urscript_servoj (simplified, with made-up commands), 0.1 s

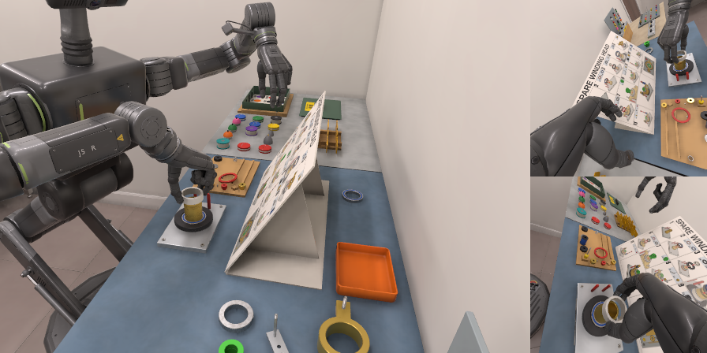R joints 106 43 -89 122 95 -55 5, 395 -34 94, 0 0 -100, 26 97 0, 44, tips 15 16 124, 24 74 125, 6 75 125, -10 42 56, -22 42 51. L joints 105 80 -60 119 104 -83 8, 400 304 222, 0 0 -100, -82 57 0, 63, tips 15 -7 124, 24 -85 125, 6 -86 125, -10 -40 66, -22 -39 60. Torso joints 191. Base. Camera 857 -558 533, -41 77 -50, 87 49 3
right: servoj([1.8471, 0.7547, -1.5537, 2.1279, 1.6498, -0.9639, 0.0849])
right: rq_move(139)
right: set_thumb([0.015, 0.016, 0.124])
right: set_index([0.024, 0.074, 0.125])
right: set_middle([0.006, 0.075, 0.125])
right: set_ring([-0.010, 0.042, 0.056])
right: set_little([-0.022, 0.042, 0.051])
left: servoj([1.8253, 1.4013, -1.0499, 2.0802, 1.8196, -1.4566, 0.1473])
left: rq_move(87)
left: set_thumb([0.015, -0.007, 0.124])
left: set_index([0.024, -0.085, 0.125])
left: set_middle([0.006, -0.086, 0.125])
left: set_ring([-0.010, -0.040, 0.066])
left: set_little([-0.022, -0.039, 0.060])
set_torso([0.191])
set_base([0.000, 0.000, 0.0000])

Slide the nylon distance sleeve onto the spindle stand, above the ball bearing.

right: servoj([1.8412, 0.7532, -1.5573, 2.1287, 1.6405, -0.9595, 0.0874])
right: rq_move(179)
right: set_thumb([0.016, 0.027, 0.123])
right: set_index([0.023, 0.069, 0.125])
right: set_middle([0.006, 0.069, 0.124])
left: rq_move(86)
left: set_index([0.024, -0.086, 0.125])
left: set_little([-0.021, -0.039, 0.060])
